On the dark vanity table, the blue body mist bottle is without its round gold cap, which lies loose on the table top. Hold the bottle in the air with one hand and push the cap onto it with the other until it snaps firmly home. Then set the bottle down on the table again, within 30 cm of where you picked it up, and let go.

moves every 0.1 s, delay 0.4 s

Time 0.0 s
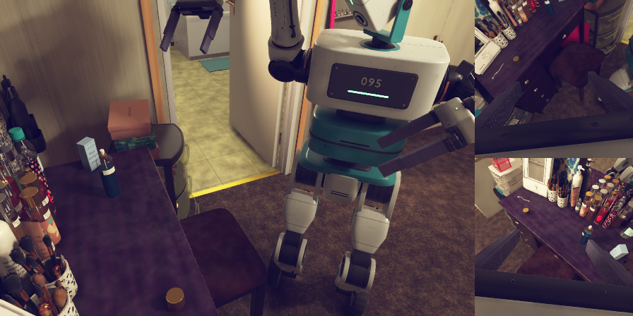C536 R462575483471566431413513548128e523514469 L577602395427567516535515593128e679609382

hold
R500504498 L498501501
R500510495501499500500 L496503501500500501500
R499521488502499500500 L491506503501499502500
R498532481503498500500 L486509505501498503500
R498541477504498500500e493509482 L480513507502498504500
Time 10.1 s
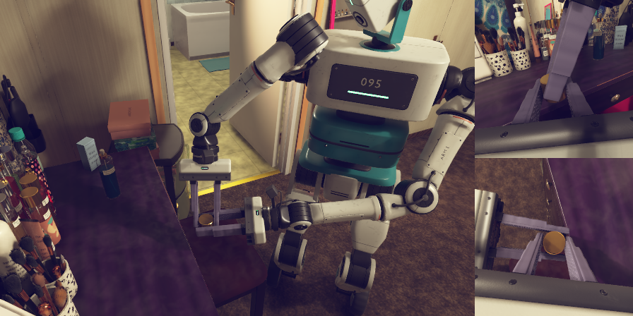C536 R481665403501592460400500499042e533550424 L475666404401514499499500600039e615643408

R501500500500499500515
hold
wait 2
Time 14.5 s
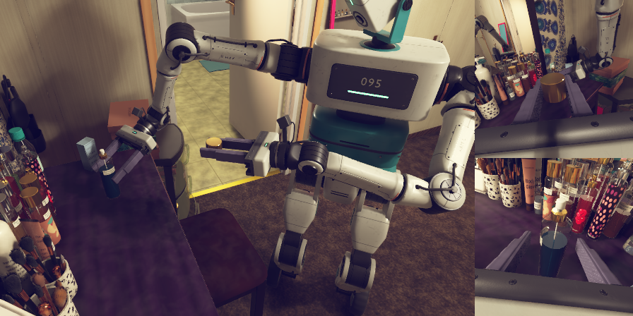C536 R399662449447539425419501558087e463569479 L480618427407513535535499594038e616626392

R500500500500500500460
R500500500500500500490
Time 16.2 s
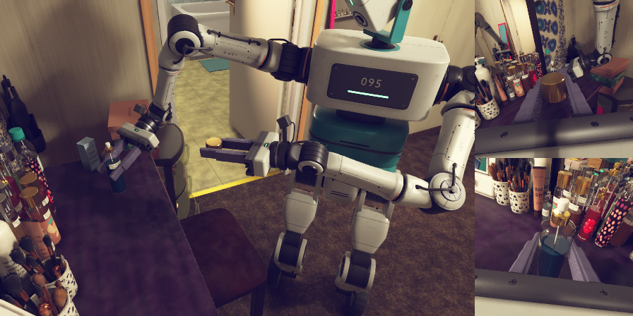C536 R406656443450540423416500555048e466562474 L480618427407513535535499594038e616626392

R554498484500482500500
R554498484500482500500
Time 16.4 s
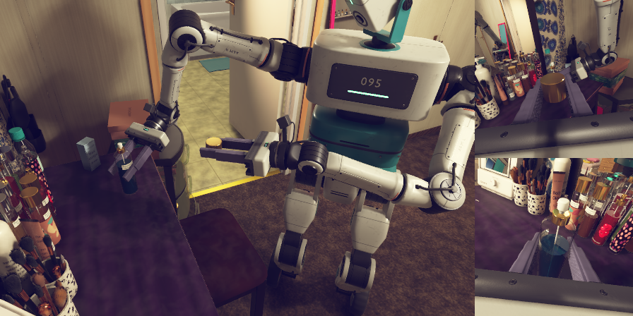C536 R417654440457539419411500546048e468559472 L480618427407513535535499594038e616626392

R554498484499483500500e506497490 L498500501
R554498484499483500500 L495501502
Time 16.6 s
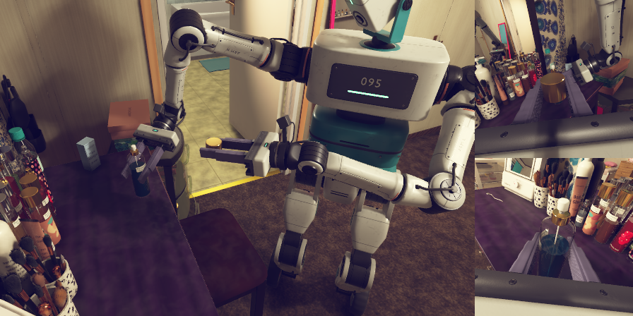C536 R428654436467539414406500535048e469558469 L480618427407513535535499594038e616626392

R553497485500483499500 L490503504
R552498486500483499500 L487505504
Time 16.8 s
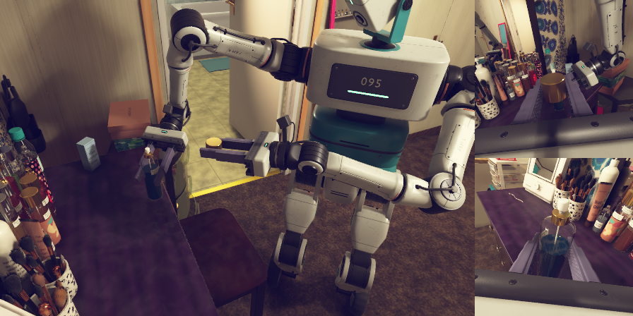C536 R440653432479540411403500523048e470558466 L480618427407513535535499594038e616626392

R546498488500486500500 L487506504
R537498491500489500500 L490506504
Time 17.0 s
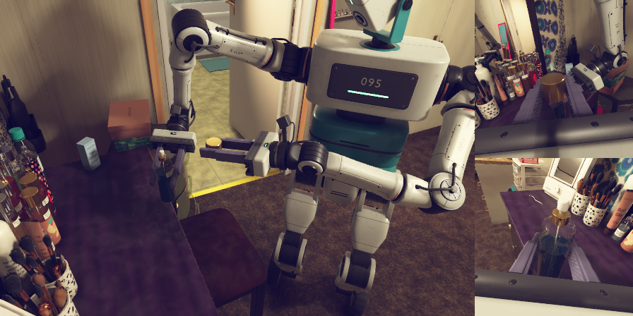C536 R452653428490539409401500511048e472557464 L480618427407513535535499594038e615626392

R525499494500492500500 L494506502
R516499496500494500500 L498505500
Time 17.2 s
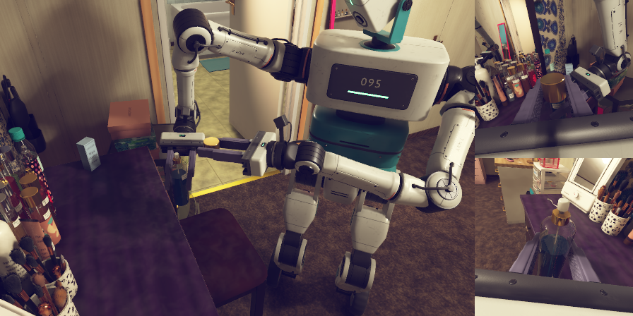C536 R463652424502539408400500498048e473556461 L478619428407513535535499594038e613626393

R507499498 L499503500
hold
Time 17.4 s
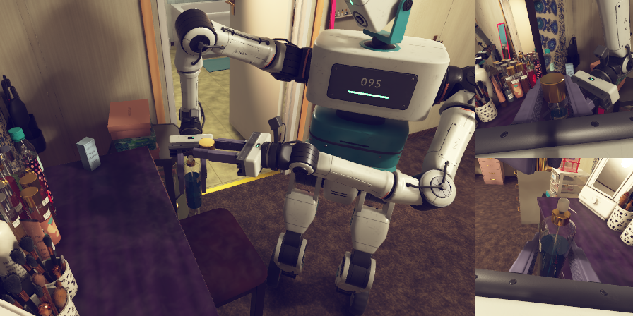C536 R473652421512539409401500487048e476556457 L475620429407513535535499594038e611626395

hold
hold
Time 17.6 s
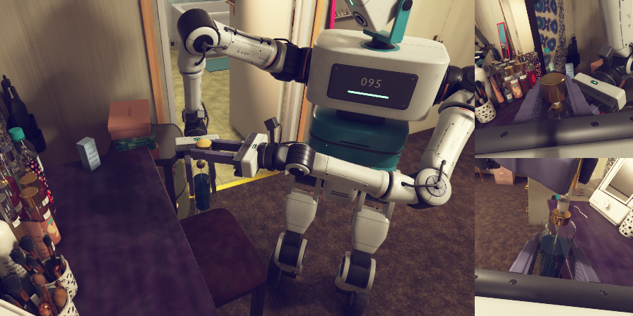C536 R479652420517539410402500481048e477555455 L474621429407513535535499594038e610626396

L501506501
L501512501
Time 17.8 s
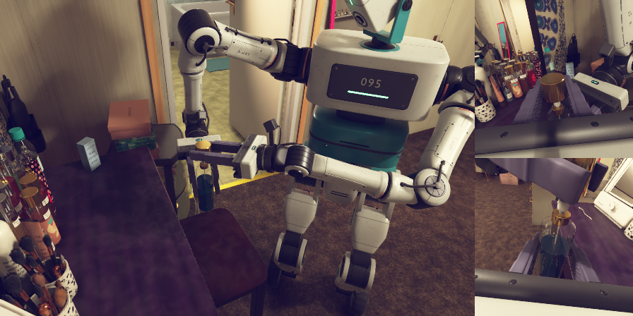C536 R481652419520539410402500479048e477555454 L473622429407513535535499594038e610626397

L500515501
L500515500499500500500
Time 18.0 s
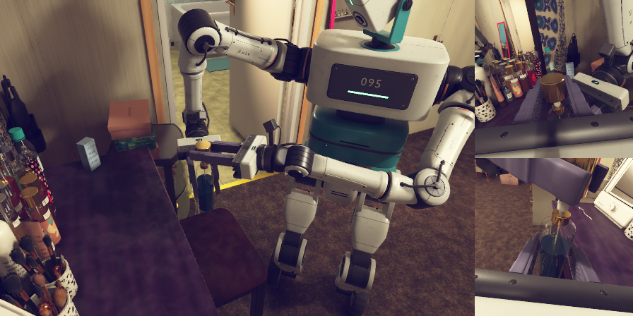C536 R481652419520539410402500479048e477555454 L473622429407513535535499594038e610626397

L500513500
L501511500
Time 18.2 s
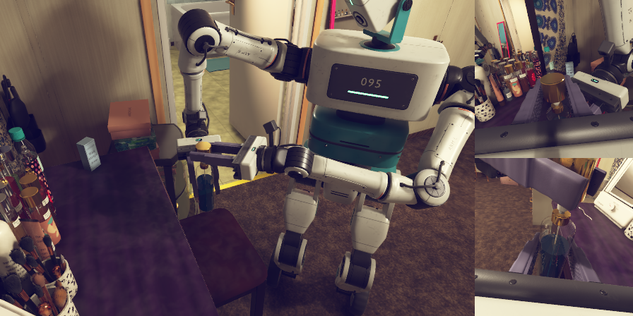C536 R481652419520539410402500479048e477555454 L474624429407513535535499594038e610627397

L500508500
R500499500 L500505499
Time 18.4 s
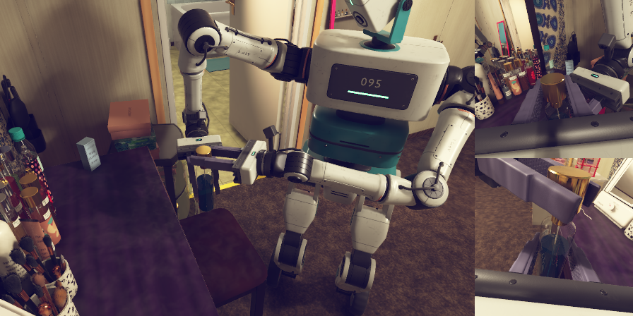C536 R481652419520539410402500479048e477555454 L473627429407513535535499594038e610628398

R500498499 L501505499500500499500
R500496498499500500500 L501509499
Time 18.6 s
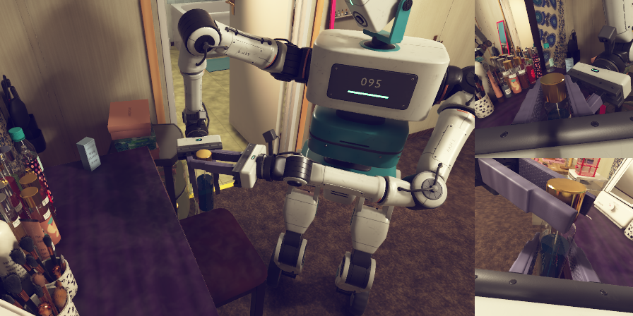C536 R481652419520539410402500479048e477555454 L473630429407513535535500594038e610630399

R500494497 L502514498500499498500
R500492497498499500500 L503519497500499496500
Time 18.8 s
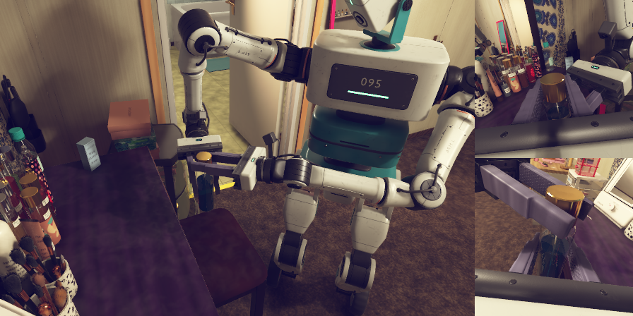C536 R481652419519539410402500479048e477555454 L473631429407513535535500594038e611631399

R500490496 L503524497499500495500
R500488496497500500500 L504527497499500495500
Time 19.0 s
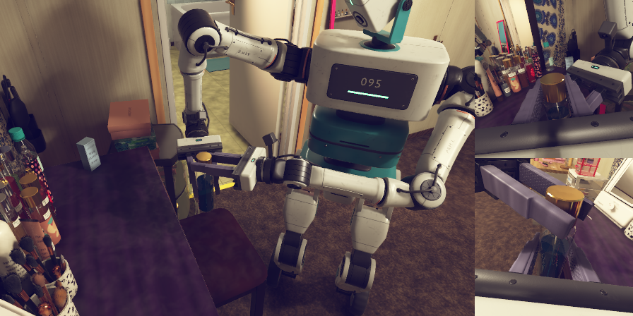C536 R481652419519539410402500479048e478555454 L473631429407513535535500594038e611631400

R500487497 L504530497499500494500
R500486498 L504532498
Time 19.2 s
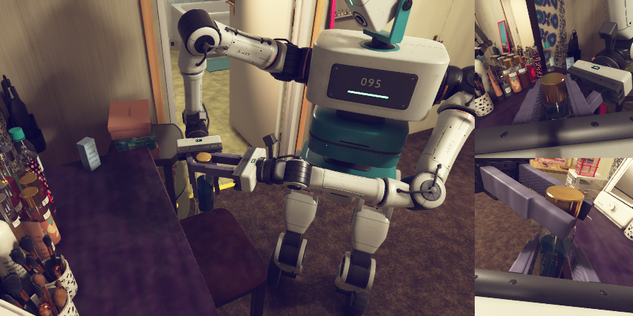C536 R481652419520539410402500479048e477555454 L473632429407512534534500594038e611631400

R500486498
hold
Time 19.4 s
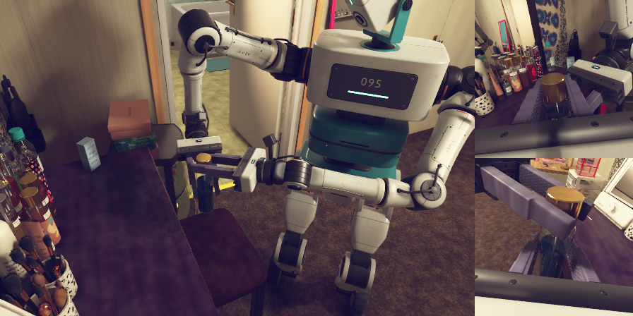C536 R481652418520539410402499478048e477555454 L473632428407513534534500594038e611631399

L504532499
hold
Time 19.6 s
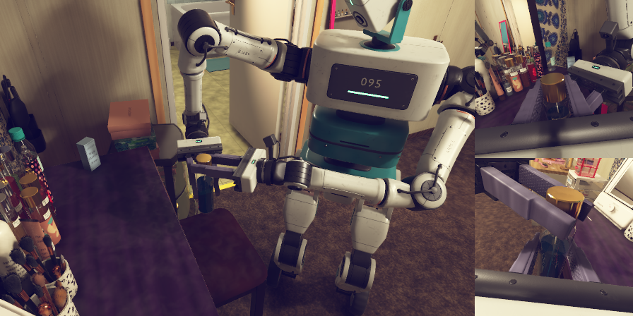C536 R481652418519539410402499479048e477555455 L473632428407512533534500594038e611631400

L504531499
R500488499 L504527499500500494500
R500490499498500500500 L503522499500500495500
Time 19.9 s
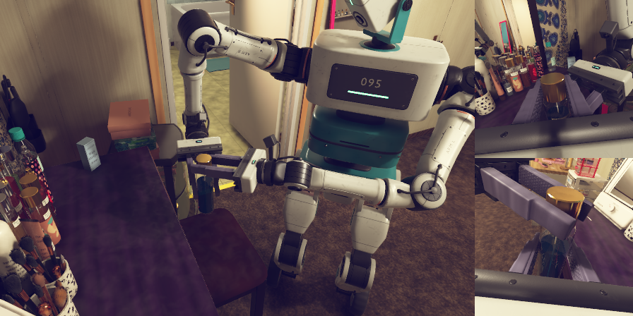C536 R481652418519539410402499479048e477555455 L473632428407512533534500594038e611631400

R499493500499500500500 L502515500500501497500
R499496500 L501508501500501498500
R500498501500500500500 L500504501500500499500
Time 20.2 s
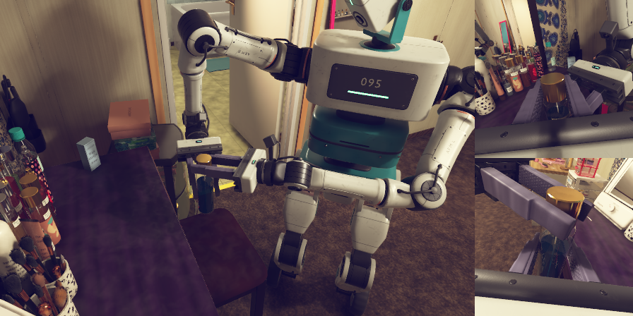C536 R481652418520539410402499478048e477555454 L473632428407513533534500594038e611631400

R500500501 L500501502
L500499501501500500500
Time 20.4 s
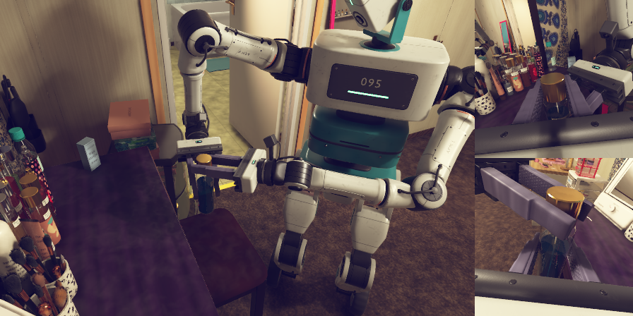C536 R481652417520539410402499478048e477556454 L474632428407513533533500594038e611631399

R500502501
L500499502
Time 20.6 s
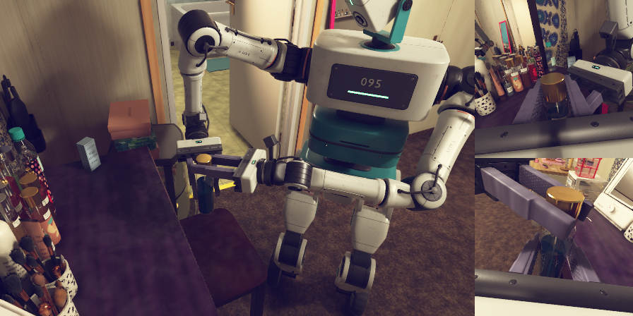C536 R481652417520538410402499478048e477556454 L473632428407513533534501594038e611631399

hold
R500501501
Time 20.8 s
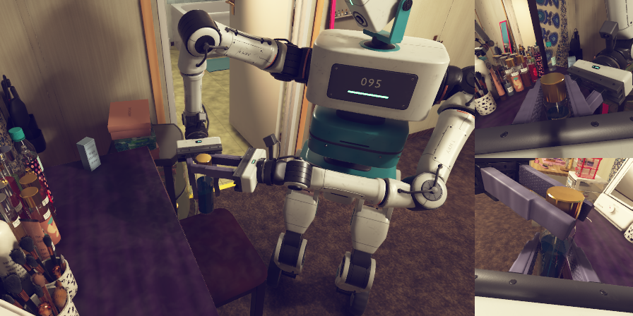C536 R481652417520538410402499478048e478556454 L473632428406513533533501594038e611631399

R500501501
L500498501501500500539
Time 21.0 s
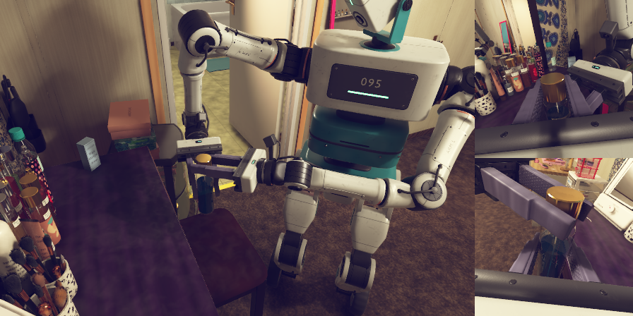C536 R481652417520538410402499478048e478556454 L473632428407513533533501594038e611631399

hold
hold
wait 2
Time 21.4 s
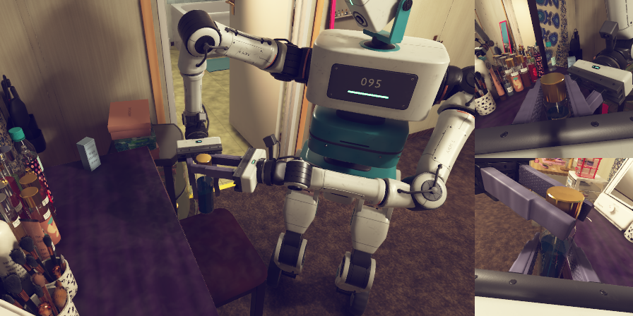C536 R481652418520538410402499478048e477556454 L473632428407513533533500594038e611631399

L500501499500500500500
hold
hold
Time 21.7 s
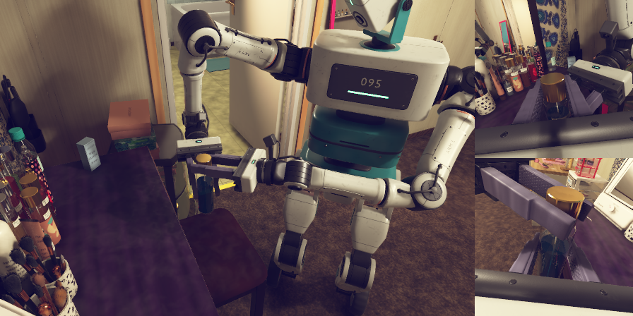C536 R481652418520539410402499478048e477556454 L473632428406513533533500594042e611631399

L501500500
L505499499
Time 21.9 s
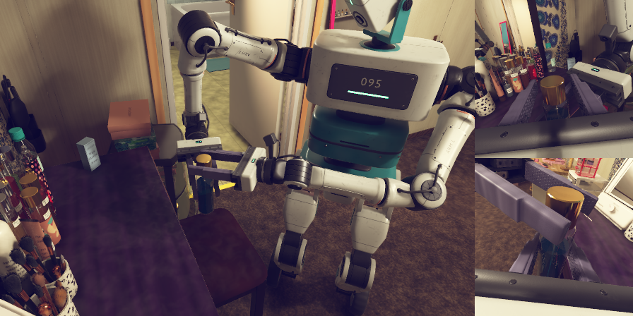C536 R481652418520539410402499478048e477556454 L473631428407512533534500594074e611631399

R499499501 L511498496
R494499502501502500500 L522495492
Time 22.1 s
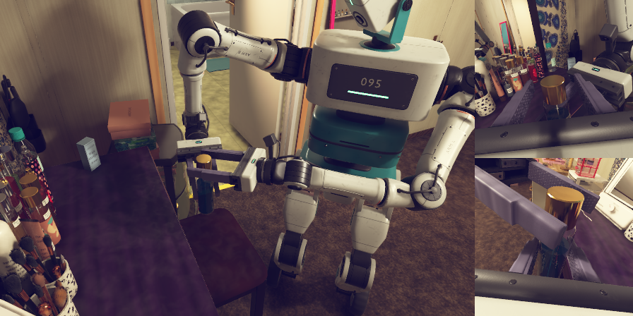C536 R481653418520539410402499478048e477556454 L473631428406512533534500594077e611631400

R485500504501505500500 L530492490
R472500508500510500500 L534491489
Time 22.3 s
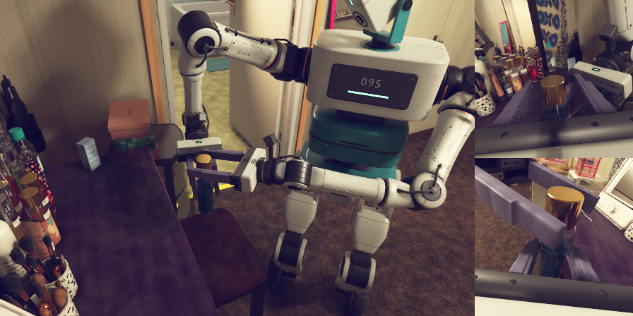C536 R481653418520539410402499478048e477556454 L473631428406512533534500594077e611631400

R459501512499513500500 L532491490
R450501515500516500500 L524493493
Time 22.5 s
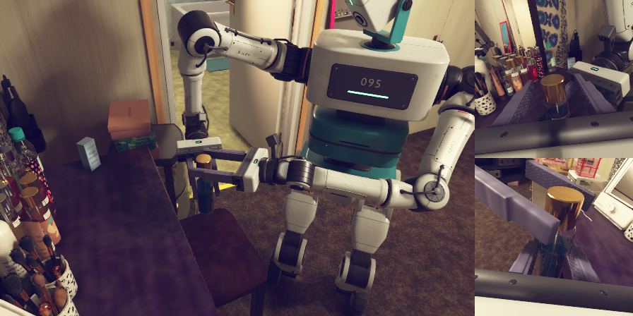C536 R481652418520539410402499478048e477556454 L476631427406512533533500594077e613631398

R446501516500517500500 L515496496
R444501517500518500500 L507498499
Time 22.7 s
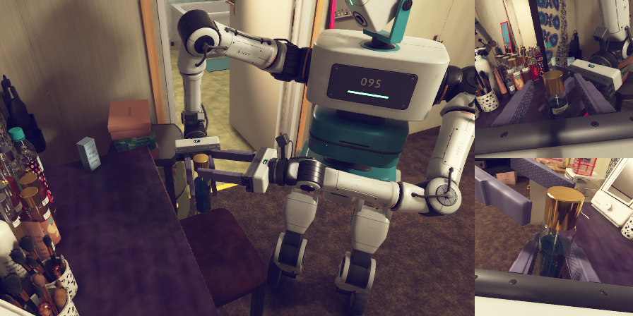C536 R478653419517539410402499482048e477556455 L482629425406512533533500594077e619632394

R444502518500518500500
R445501518500518500500
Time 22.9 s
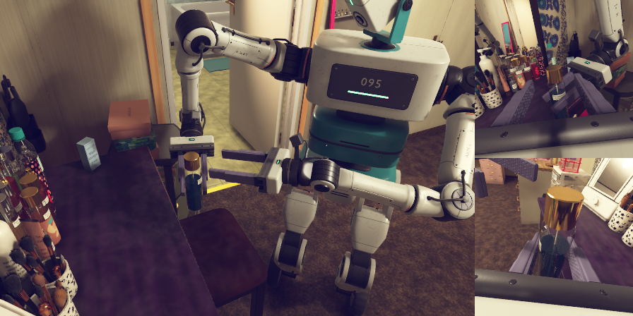C536 R469653421508539408400499491048e475557458 L489627422406512533533500594077e626632391

R445501518500519500500 L500500500
R445501518500519500500
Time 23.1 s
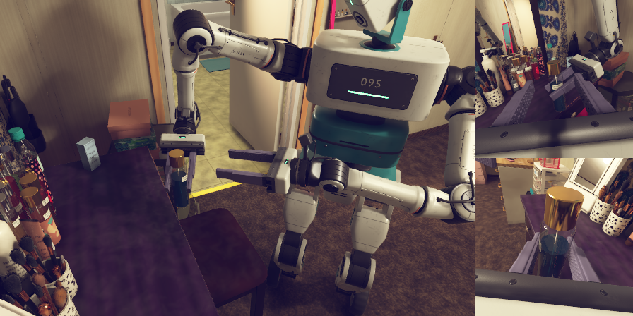C536 R458653425496539408400500504048e472557462 L493626421406512533533500594077e629632390

R445501518501518500500e495501513
R445501519501517500500
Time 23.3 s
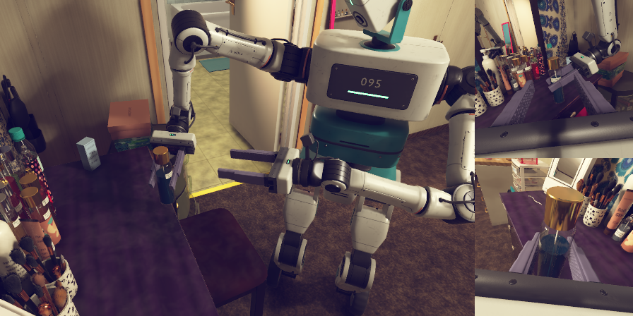C536 R445654429484539409402500517048e471558465 L493626421406512533533500594077e630632390

R446502519500515500500
R451508517500511500500
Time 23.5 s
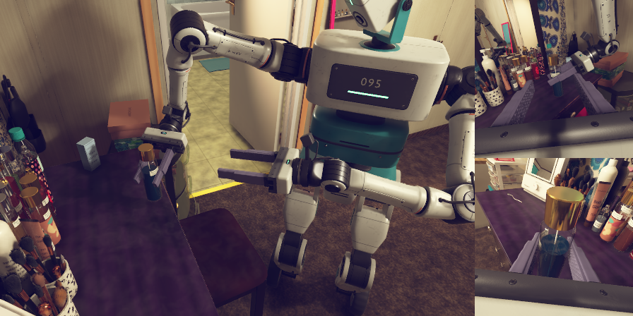C536 R430654434469539413406500534048e469559469 L493626421407512533534500594077e630632390

R458513514500507500500
R473516509
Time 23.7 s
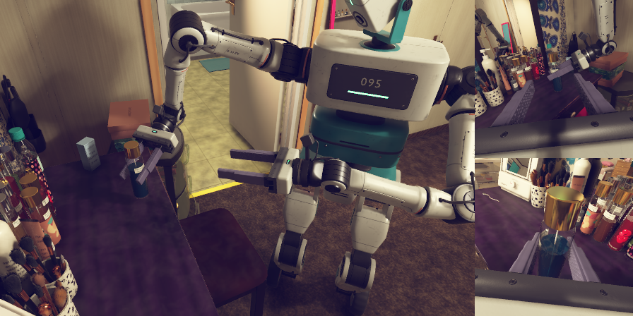C536 R421655438460539417410500543048e468559471 L493626421407512533534500594077e630632390

R488517504
R497513501
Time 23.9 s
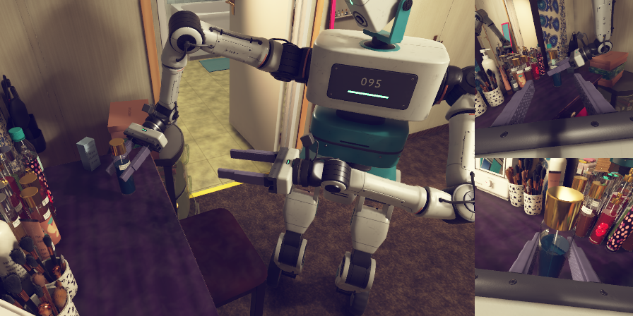C536 R409655442451539422415500553048e467561473 L493626421406512533534500594077e630632390

R500507500
R501503500
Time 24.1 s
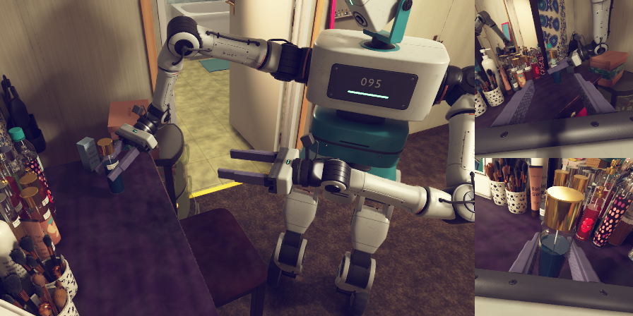C536 R398659446447539425419501558048e464568477 L493626421406512533534500594077e630632390

hold
hold
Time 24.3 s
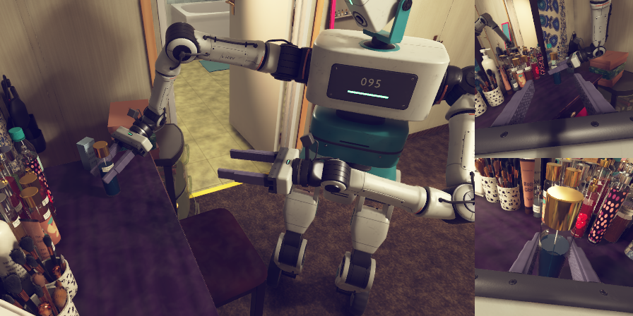C536 R397662447447539425419501558048e463569478 L493626421406512533534500594077e630632390

R500501500500500500539
hold
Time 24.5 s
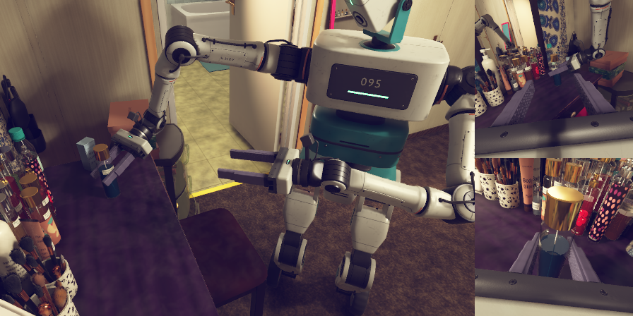C536 R396664447446539425419501558048e463571479 L493626421407512533534500594077e630632390

R500501500
hold
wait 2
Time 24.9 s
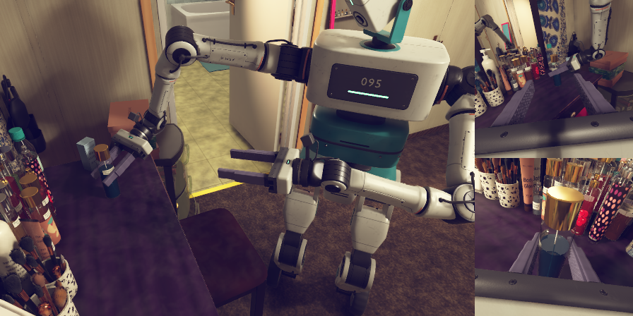C536 R397664447446539425419500558048e463571479 L493626421406512533534500594077e630632390

hold
R502498503
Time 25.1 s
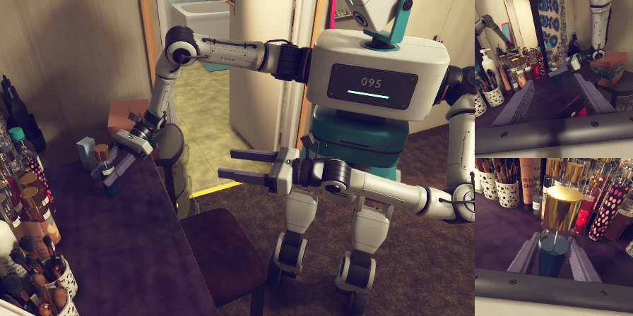C536 R397664447446539425419500558062e463571479 L493626421406512533534500594077e630632390

R506496508
R511492514
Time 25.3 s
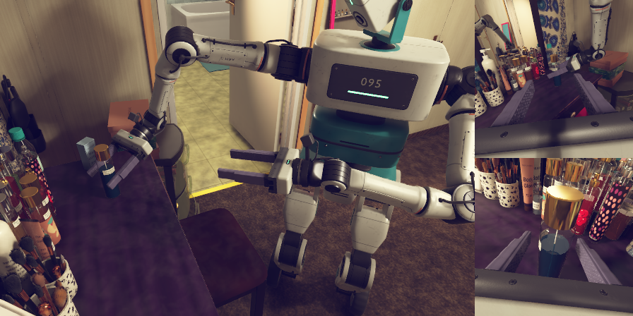C536 R397664447446539425419500558087e463571479 L493626421406512533534500594077e630632390

R514488521
R518483526
R520480529
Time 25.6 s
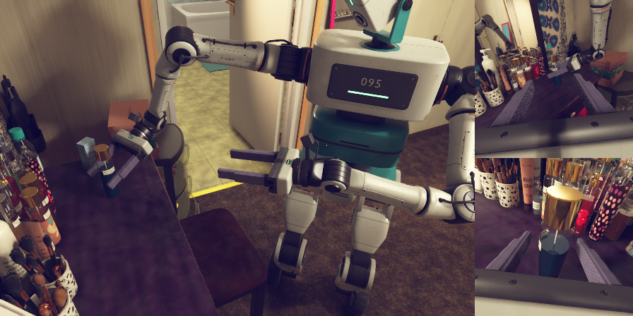C536 R397664447446539425419500558087e463571479 L493626421407512533534500594077e630632390

R518480527
R514482522
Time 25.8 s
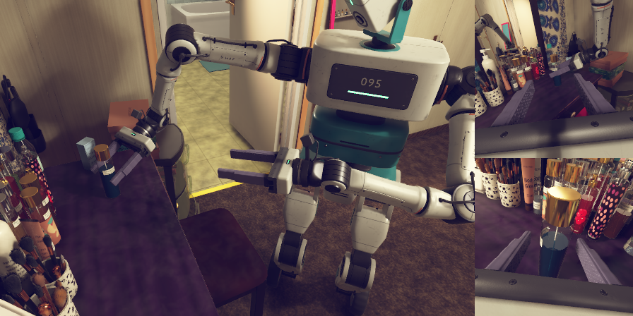C536 R399662450446539425419500559087e463569479 L493626421407512533534500594077e630632390

R510487514
R506492508
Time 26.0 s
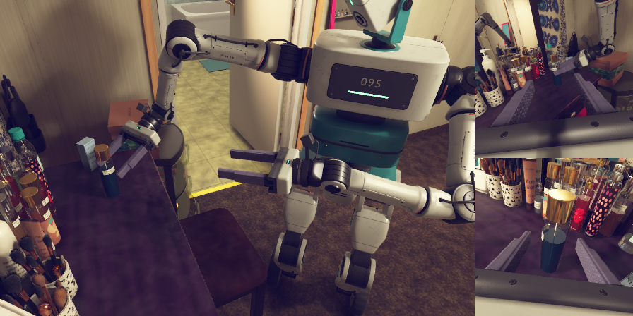C536 R403659456446539425419500559087e464566479 L493626421407512533534500594077e630632390

R502496504
hold
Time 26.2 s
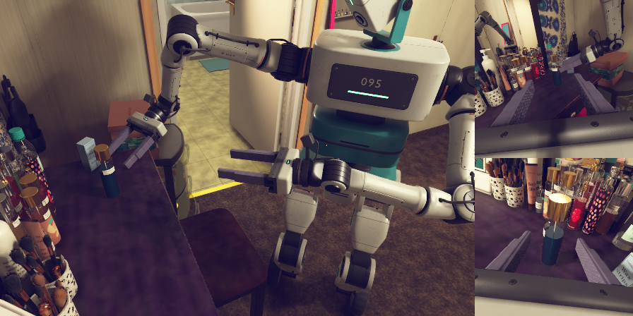C536 R408654462446539425419500559087e465564479 L493626421406512533534500594077e630632390

R500500500
hold
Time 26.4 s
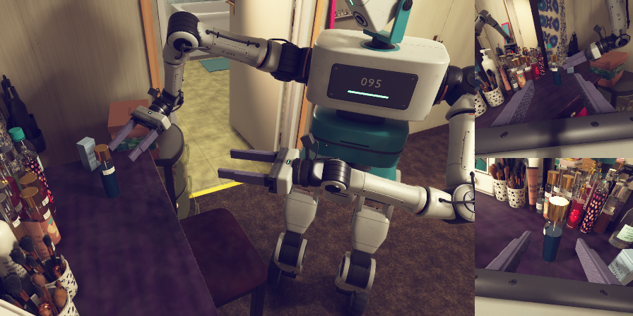C536 R410651465446539425419500558087e465562479 L493626421406512533534500594077e630632390

hold
hold
